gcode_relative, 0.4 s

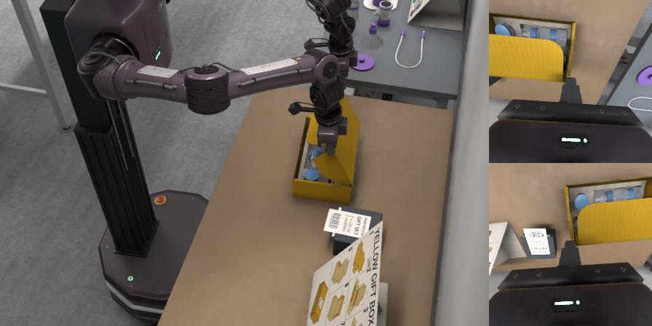R 621 -135 218, 9 3 -100, 0 100 3, 0. L 622 130 218, 10 -2 -100, 0 100 -2, 0. Base. Camera 702 -1285 1456, -18 64 -74, 98 21 -6

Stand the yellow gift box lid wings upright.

T1 G91 G1 X-35.5 Y-6.4 Z3.3 A-0.1 B-2.6 C-0.1 S0.0
T2 G91 G1 X-35.2 Y6.3 Z3.5 A-0.2 B-2.4 C-0.3 S0.0
